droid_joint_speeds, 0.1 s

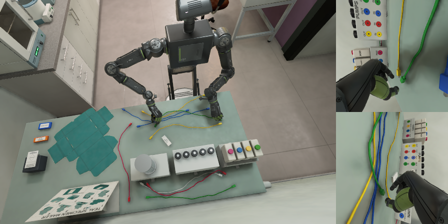R joints 68 77 -117 123 -23 -37 48, 410 -321 44, 56 -39 -73, 58 82 1, 13, tips 15 27 124, 15 66 125, 6 44 75, -10 40 66, -22 39 59. L joints 10 21 -42 115 -26 -81 2, 452 178 44, 31 64 -70, -90 45 1, 14, tips 15 -26 125, 15 -66 126, 6 -44 74, -10 -40 66, -22 -39 59. Torso joints 461. Base. Camera 867 -200 1175, -42 -1 -91, 14 99 -7

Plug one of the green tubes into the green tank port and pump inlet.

[0.00, 0.01, 0.00, -0.01, -0.01, 0.01, 0.01, 0.87, 0.000, 0.000, 0.000, 0.000, 0.000, 0.000, 0.000, 0.000, 0.000, 0.000, 0.000, 0.000, 0.000, 0.000, 0.000, 0.01, 0.00, -0.02, 0.00, 0.00, -0.01, 0.01, 0.86, 0.000, 0.000, 0.000, 0.000, 0.000, 0.000, 0.000, 0.000, 0.000, 0.000, 0.000, 0.000, 0.000, 0.000, 0.000, 0.000, 0.000, 0.000, 0.00]
